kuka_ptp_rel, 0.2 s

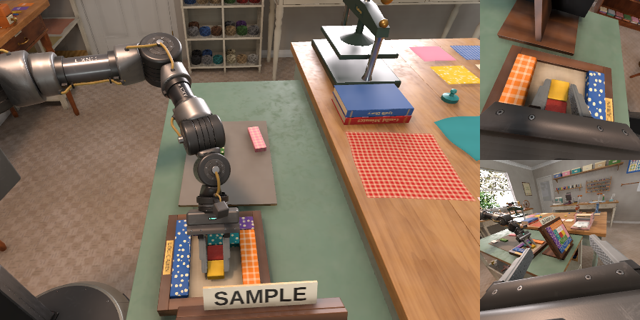R joints -3 51 52 135 -64 15 -100, 428 -382 293, 76 65 -7, 65 -75 12, 110. L joints 91 35 -109 94 -29 12 -104, 598 98 48, 16 -67 -72, -97 -23 0, 36. Torso joints 673. Base. Camera 708 -221 681, -13 71 -69, 98 17 0

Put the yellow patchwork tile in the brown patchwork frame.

R: PTP_REL {A1 0.06, A2 0.04, A3 -0.11, A4 -0.04, A5 0.02, A6 -0.05, A7 -0.01}
L: PTP_REL {A1 -0.28, A2 -0.07, A3 -0.05, A4 -0.18, A5 0.15, A6 -0.05, A7 -0.18}
L: GRIP(26.7)
